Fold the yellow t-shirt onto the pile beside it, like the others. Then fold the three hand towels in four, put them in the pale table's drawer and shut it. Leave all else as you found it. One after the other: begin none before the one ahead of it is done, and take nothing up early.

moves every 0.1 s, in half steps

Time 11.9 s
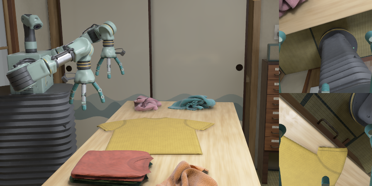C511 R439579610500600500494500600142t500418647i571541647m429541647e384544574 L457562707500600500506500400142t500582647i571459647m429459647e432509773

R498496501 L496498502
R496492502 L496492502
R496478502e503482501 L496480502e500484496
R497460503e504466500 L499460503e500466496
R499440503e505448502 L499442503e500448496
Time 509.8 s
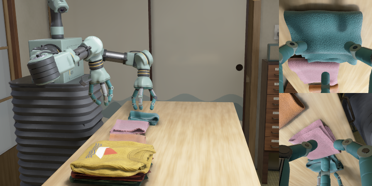C511 R460577605516598511465495593034t500475647i522513647m478513647e416532539 L501597654495597474594513530072t500544647i539478647m462478647e500548739

L500494511500514496500t500497499
L499492513500516496500t500490498i488507497m512507497
L501488517501522493500t500497500i496502499m504503499
L502486519501526493500t500501501i501499501m499499501
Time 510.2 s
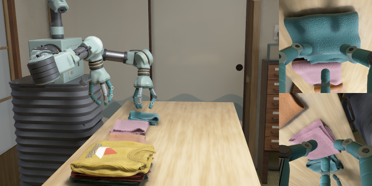C511 R460577605516598511465495593034t500475647i522513647m478513647e416532539 L501596656495597475597510521057t500538646i531482645m469482645e500547740

L502484523500532491500i505497501m495497501
L503484525500536491500
L503482527500540491500
L504480529502542490500
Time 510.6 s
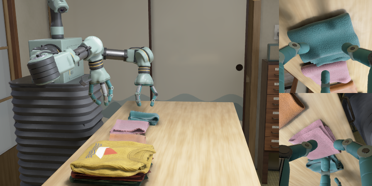C511 R460577605516598511465495593034t500475647i522513647m478513647e416532539 L502593660495597477600505500065t500541647i535480646m465479646e500543743

L502482530501544488500
L502484528501544488500
L501488526501546488500
L503490525501544488500
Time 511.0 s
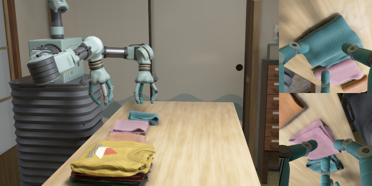C511 R460577605516598511465495593034t500475647i522513647m478513647e416532539 L503591664496598478598499478066t500541647i536480646m465479646e500539747

L502494523501546488500
L501496522500544489500
L502498519498544490500
L501500517498544490500
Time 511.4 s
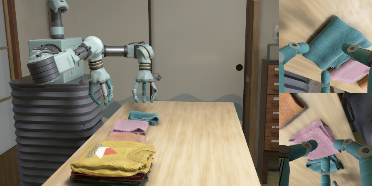C511 R460577605516598512465495593034t500475647i522513647m478513647e416532539 L503591668497598479587493451066t500541647i536480646m465479646e500536750

L501500517499544492500
L500500515498546490500
L500500515498546490500
L498502516498546490500
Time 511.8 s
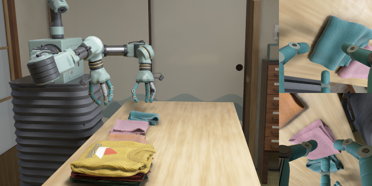C511 R460577605516598512465495593034t500475647i522513647m478513647e416532539 L504591670496598479571488430066t500541647i536480646m465479646e499534752

L498502516498544490500
L498502516500544489500
L500502515500544489500
L499504513500544491500
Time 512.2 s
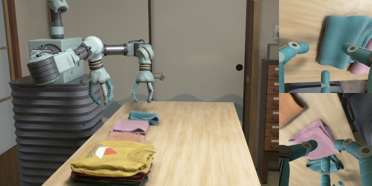C511 R460577605516598511465495593034t500475647i522513647m478513647e416532539 L504592672497598479550484415066t500541647i536480646m465479646e499533754

L499504513499544492500
L499504513499544492500
L500504515498546490500
L499502513498546490500
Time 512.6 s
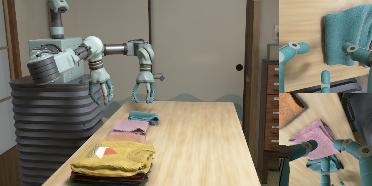C511 R460577605516598511465495593034t500475647i522513647m478513647e416532539 L504593674496598480526481405066t500541647i536480646m465479646e499532756

L498502514498544490500
L499502512499540492500
L499502512499536492500
L499502512499532494500
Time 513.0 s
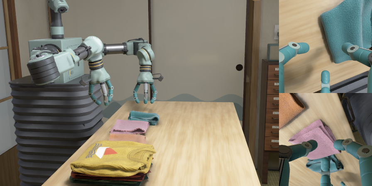C511 R460577605516598511465495593034t500475647i522513647m478513647e416532539 L504594676496598480502480402066t500541647i536480646m465479646e498530757

L500500511499528494500
L500500509498524495500
L499500507498520496500
L498500505498514496500
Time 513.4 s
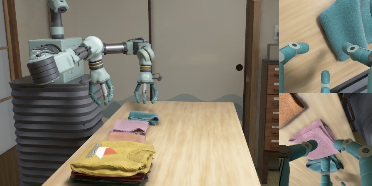C511 R460577605516598511465495593034t500475647i522513647m478513647e416532539 L504594677496598479489479403066t500541647i536480646m465479646e498530759

hold
L497498503499504498500
L497498503500502500500
hold
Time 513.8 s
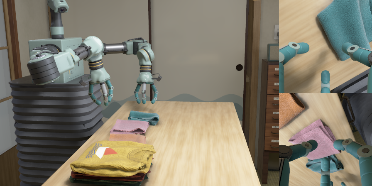C511 R460577605516598511465495593034t500475647i522513647m478513647e416532539 L504595677496598479485479403066t500541647i536480646m465479646e498530759

hold
hold
L497500499t500497500i497502500m503502500
L497504497t500494499i493504499m507504499
L496508491502502499500t500499500i499500500m500501500
